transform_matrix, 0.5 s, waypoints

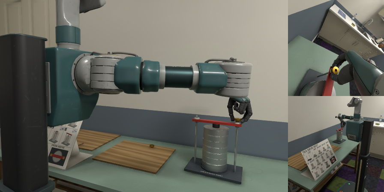R 542 -451 248, 2 1 -100, -6 -100 -1, 21, tips 14 27 125, 24 61 125, 7 64 126, -10 42 56, -22 42 51. Base. Camera -368 -553 416, 84 53 -10, 53 -85 2
matrix: 0.998 -0.063 0.015 0.542 -0.064 -0.998 0.014 -0.451 0.015 -0.015 -1.000 0.248; gripper: 0.021; thumb: 0.014 0.027 0.125; index: 0.024 0.061 0.125; middle: 0.007 0.064 0.126; ring: -0.010 0.042 0.056; little: -0.022 0.042 0.051
base: 0.000 0.000 0.000

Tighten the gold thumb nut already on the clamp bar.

matrix: 0.998 -0.067 0.004 0.541 -0.067 -0.998 0.013 -0.451 0.003 -0.013 -1.000 0.247; gripper: 0.036; thumb: 0.015 0.020 0.124; index: 0.024 0.071 0.125; middle: 0.007 0.071 0.125; ring: -0.010 0.041 0.060; little: -0.021 0.040 0.056
